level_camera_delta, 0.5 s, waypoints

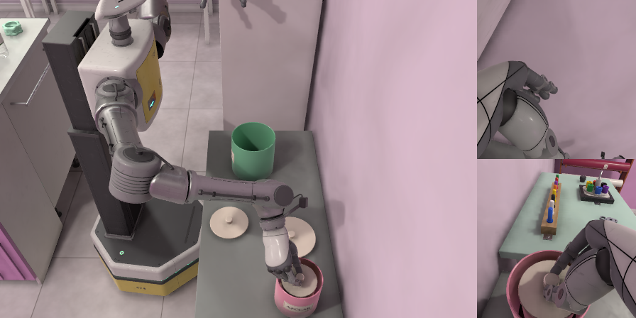R 153 1011 559, 47 88 -11, -22 0 -97, 6, tips 16 35 133, 18 67 135, 7 49 67, -12 47 60. L -46 585 1222, 20 26 -94, -98 4 -20, 104, tips 9 10 133, 25 -112 135, 6 -113 135, -11 -113 131. Camera 1134, 0 72 70, 100 0 0

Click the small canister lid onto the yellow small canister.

R498506500500500500494t513528488i504473489m500500501r500500500 L500499501500500500500
